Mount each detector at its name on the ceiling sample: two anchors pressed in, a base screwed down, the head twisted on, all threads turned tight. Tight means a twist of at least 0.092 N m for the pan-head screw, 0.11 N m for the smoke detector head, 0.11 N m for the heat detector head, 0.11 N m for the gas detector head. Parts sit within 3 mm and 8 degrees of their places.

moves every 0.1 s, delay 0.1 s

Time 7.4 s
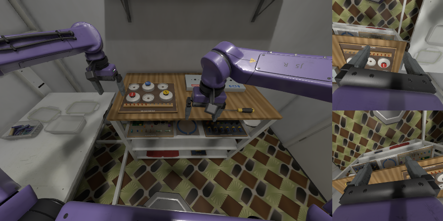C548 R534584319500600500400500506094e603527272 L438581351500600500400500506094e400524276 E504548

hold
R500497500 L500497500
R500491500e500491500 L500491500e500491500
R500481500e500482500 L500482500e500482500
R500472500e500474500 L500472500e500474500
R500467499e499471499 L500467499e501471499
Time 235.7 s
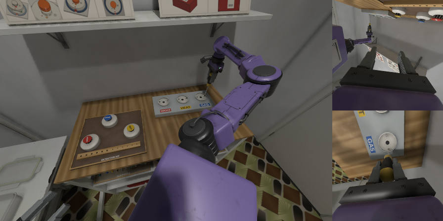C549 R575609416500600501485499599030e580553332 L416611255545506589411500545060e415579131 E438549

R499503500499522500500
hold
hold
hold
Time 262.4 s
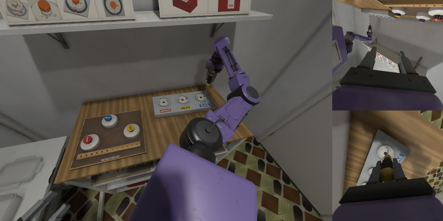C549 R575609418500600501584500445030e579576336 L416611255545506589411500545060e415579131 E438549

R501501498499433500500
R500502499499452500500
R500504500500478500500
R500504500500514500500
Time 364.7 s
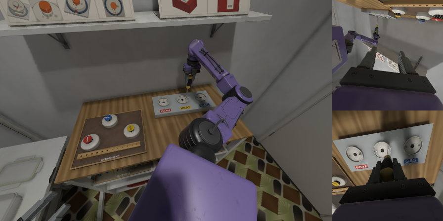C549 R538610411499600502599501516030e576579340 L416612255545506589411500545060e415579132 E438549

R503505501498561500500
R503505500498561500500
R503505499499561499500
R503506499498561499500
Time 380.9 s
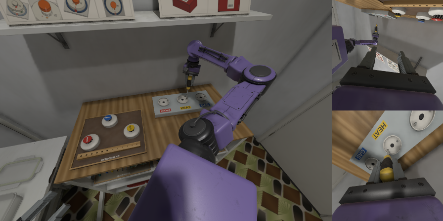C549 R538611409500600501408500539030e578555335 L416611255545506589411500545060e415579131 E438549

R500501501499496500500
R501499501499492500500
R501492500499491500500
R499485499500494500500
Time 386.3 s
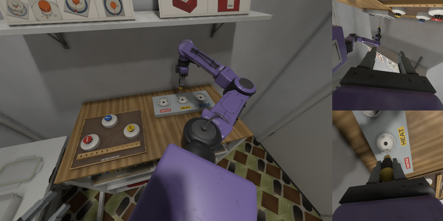C549 R525609407500600501494501400030e575571342 L416611255545506589411500545060e415579131 E438549

R499503498499568500500
R498503499499568500500
R498503499499568501500
R498503499499568500500
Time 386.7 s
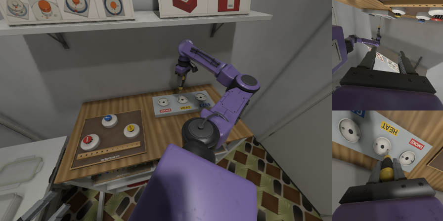C549 R525609407500600501425500434030e575566341 L416611255545506589411500545060e415579131 E438549

R498503500499568500500
R497503500499568500500
R498503501499568501500
R498503501500568500500
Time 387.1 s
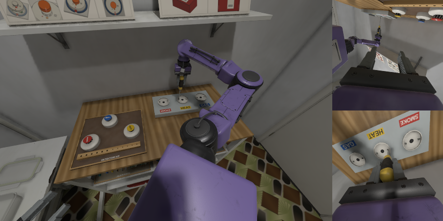C549 R524609407500600500400500505030e575562340 L416611255545506589411500545060e415579131 E438549

R498503501500568500500
R498503502500569500500
R499503502499557500500
R499503501499536500500
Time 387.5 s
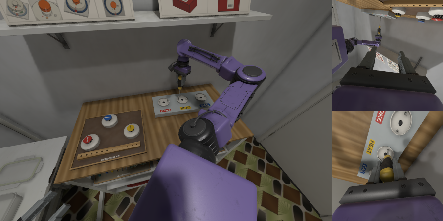C549 R523609407500600501433500574030e574557340 L416611255545506589411500545060e415579131 E438549

hold
R500503500
hold
hold
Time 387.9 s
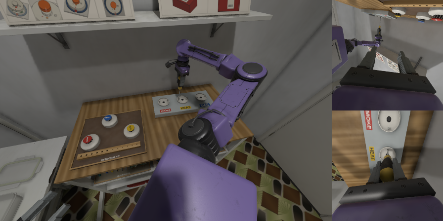C549 R523609407500600500459500591030e573555340 L416611255545506589411500545060e415579131 E438549

R500500500500495500500
R500498500500486500500
R501497499500467500500
R501497499500449500500
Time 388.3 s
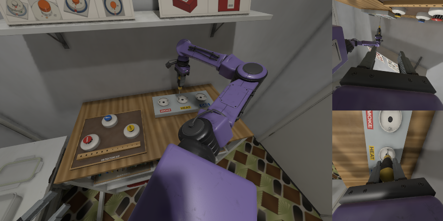C549 R523609407500600500452500588030e574555339 L416611255545506589411501545060e415579131 E438549

R502498498500436500500
R502499498500432500500e503519502
R502500499500430500500
R502500500500430500500
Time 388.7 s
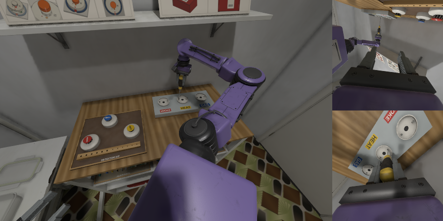C549 R524608406500600500406500535030e575559340 L416611255545506589411500545060e415579131 E438549

R502500500500430499500
R502500500500430499500
R502500500500430499500
R502499501500430500500
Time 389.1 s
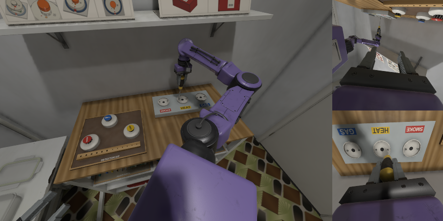C549 R524608406500600500410500456030e575564340 L416611255545506589411500545060e415579131 E438549

R501499502500430500500
R501500502500429500500
R501500502500429500500
R501500502500430500500
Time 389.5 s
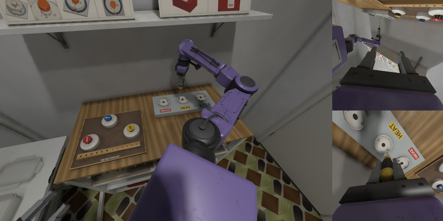C549 R525608407500600500470500404030e575569341 L416611255545506589411500545060e415579131 E438549

R500499502500430500500
R499499502500430500500
R498499502501429500500
R498500501501430500500
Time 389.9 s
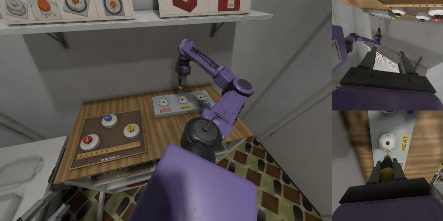C549 R525608408500600500549500413030e574572342 L416611255545506589411500545060e415579131 E438549

R499500501501430500500
R498500500500430500500
R498499500500429500500
R498500500500429500500
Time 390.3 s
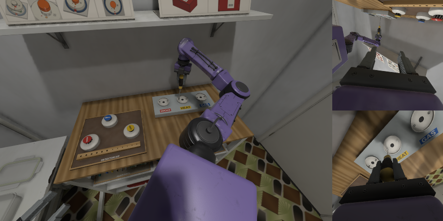C549 R524608408500600500597500476030e573576343 L416611255545506589411500545060e415579131 E438549

R498500500500430500500
R498500499500434500500
R498501499500452500500
R499503499500478500500
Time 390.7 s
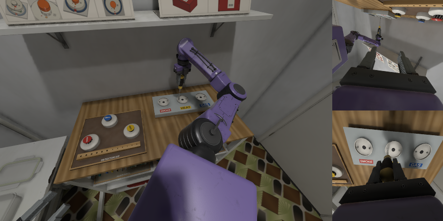C549 R524608408500600500585500552030e571579344 L416611255545506589411500545060e415579131 E438549

R500504500500513500500
R501503500500542500500
R502503501499561500500
R502503501499564500500
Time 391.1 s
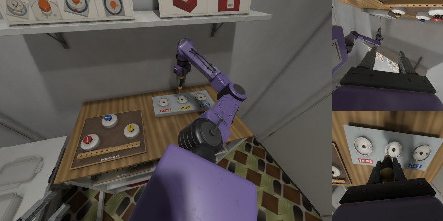C549 R524609408500600501592500540030e571580344 L416611255545506589411500545060e415579131 E438549

R502503501499548500500
hold
hold
hold
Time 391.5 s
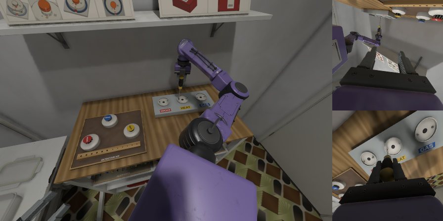C549 R524609408500600500600500490030e572577344 L416611255545506589411500545060e415579131 E438549

hold
R500503500500501500500
hold
hold
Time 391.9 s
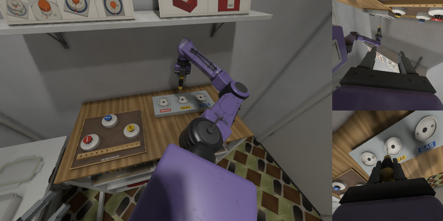C549 R524609408500600500599500489030e572577344 L416611255545506589411500545060e415579131 E438549

hold
R501503500499521500500
R502503500499543500500
R502503499499560501500
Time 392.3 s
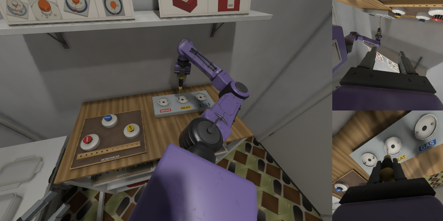C549 R524609408500600501598500479030e572577343 L416611255545506589411500545060e415579131 E438549

R502503499499565501500
R502503499499566500500
R501502499499567500500
R501502499499567500500
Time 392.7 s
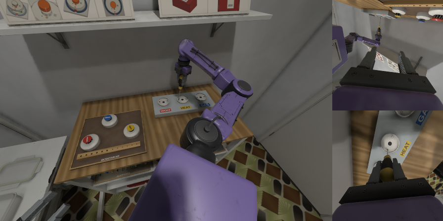C549 R525609408499600501559501419030e574574342 L416611255545506589411500545060e415579131 E438549

R500502498499567500500
R500502498499567500500
R500502498499567500500e501492499
R500502498499567500500
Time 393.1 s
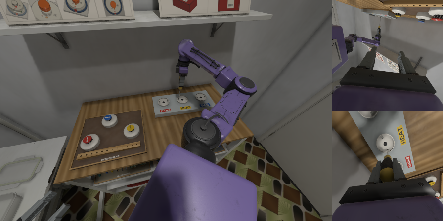C549 R525609407500600501487501401030e575570341 L416611255545506589411500545060e415579131 E438549

R499502498499567500500
R499502498499567500500
R498502499499567500500
R498502499499566500500
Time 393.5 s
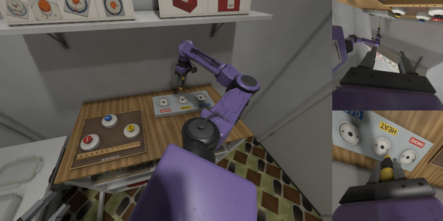C549 R525609407500600501422500438030e575567341 L416611255545506589411500545060e415579131 E438549

R498502499499566500500
R498502500500566500500
R498502500500567500500
R498502501499567500500
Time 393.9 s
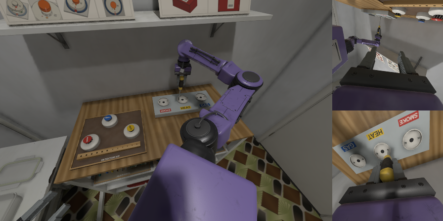C549 R524609406500600501400500509030e575563340 L416611255545506589411500545060e415579131 E438549

R498502501499567501500
R498502502499566500500
R499501501500562500500
R499500501500539500500
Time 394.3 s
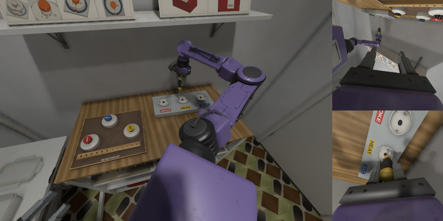C549 R523610407500600500434500575030e574558340 L416611255545506589411500545060e415579131 E438549

R500498500500511500500
R500498500500476500500
R501498499500452500500
R502499498500437500500
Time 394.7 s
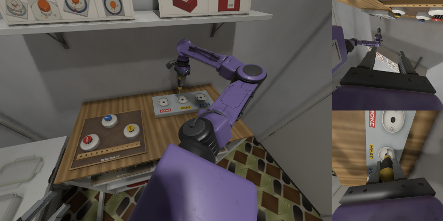C549 R523609406500600500441500581030e574556339 L416611255545506589411501545060e415579131 E438549

R502499498500431500500
R502499499500430500500
R502500500500430500500
R502500500500430499500
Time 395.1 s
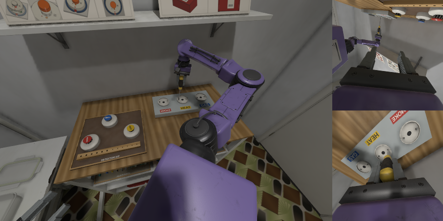C549 R524609406500600500401500515030e575561340 L416611255545506589411500545060e415579131 E438549

R502500500500430499500
R502499501500430499500
R502499501500430500500
R501499502500429500500
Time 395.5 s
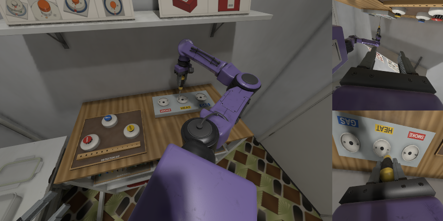C549 R525609406500600500421500439030e575565340 L416611255545506589411500545060e415579131 E438549

R501500502500429500500
R500500502500429500500
R500500502500430500500
R500500502500430500500
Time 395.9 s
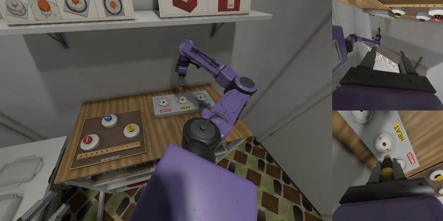C549 R525609407500600500490500400030e575570341 L416611255545506589411500545060e415579131 E438549

R500500502500430500500e496515503 Le500500500
R499500502500430500500
R498499501500430500500
R498499501500430500500
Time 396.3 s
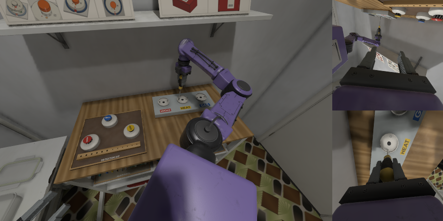C549 R525609408500600500566500424030e573574342 L416611255545506589411500545060e415579131 E438549

R498499500501429500500
R498500500500429500500
R498500500500430500500
R498500499500430500500
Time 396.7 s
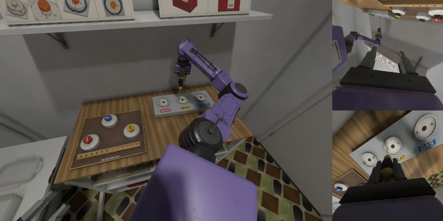C549 R524609408500600500600500496030e572578343 L416611255545506589411500545060e415579131 E438549

R498500499500434501500
R498502499500452501500
R499503500500478500500
R500503500500513500500
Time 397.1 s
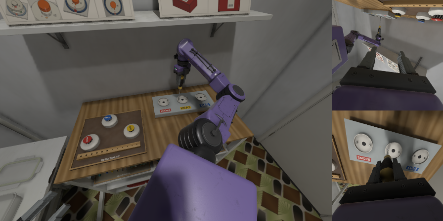C549 R523609408500600500580500561030e571581344 L416611255545506589411500545060e415579131 E438549

R501503500500542500500
R502503501499561500500
R502502501499564500500
R502502501499548500500
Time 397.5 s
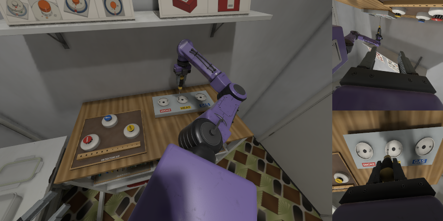C549 R524610408500600501598500521030e572580344 L416611255545506589411500545060e415579131 E438549

R501502500
hold
hold
hold
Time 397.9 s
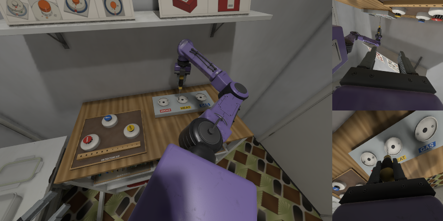C549 R524610408500600500599500490030e572578343 L416611255545506589411500545060e415579131 E438549

R501502500500522500500
R502502499500543500500
R502502499499561500500
R502502499499565500500
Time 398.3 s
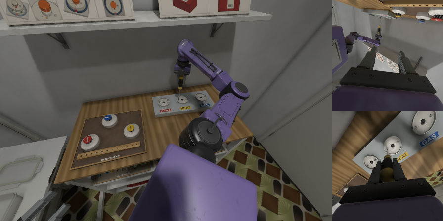C549 R524610408500600501593500463030e573577343 L416611255545506589411500545060e415579131 E438549

R502502499499567500500
R501502498499567500500
R501502498499567500500
R501502498499567500500
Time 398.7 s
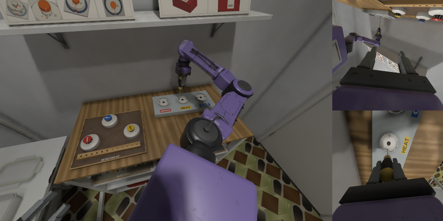C549 R525610408500600501542501409030e574574342 L416611255545506589411500545060e415579131 E438549

R500502498499566500500
R500502498499566500500
R499502498499566500500
R499502498499567500500
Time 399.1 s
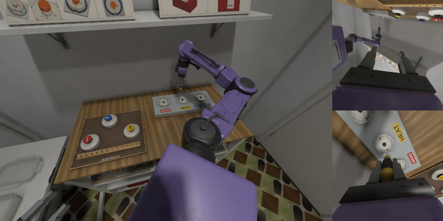C549 R525610407500600501468501405030e575570341 L416611255545506589411500545060e415579131 E438549

R499502499499567500500e500490499
R498502499499567500500
R498502499499567500500
R498502499499567500500
